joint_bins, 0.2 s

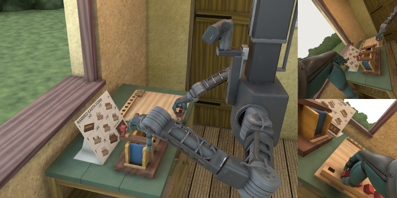R joints 89 116 -125 128 30 -31 54, 337 -488 74, 6 -1 -100, 98 -17 6, 20, tips 15 28 124, 24 63 126, 6 64 125, -10 40 66. L joints 96 85 -74 107 128 -68 -37, 470 328 433, 13 -23 -96, -48 84 -26, 96, tips 15 12 123, 21 -106 124, 4 -106 125, -13 -107 122. Torso joints 396. Base. Camera 339 1294 1104, 10 -88 -46, -99 -12 0

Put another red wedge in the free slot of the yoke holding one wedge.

128 128 128 128 128 128 128 7 129 137 125 128 123 127 128 123 126 128 128 126 128 128 128 128 128 128 128 255 128 128 128 128 128 128 128 128 128 128 128 128 128 128 128 128
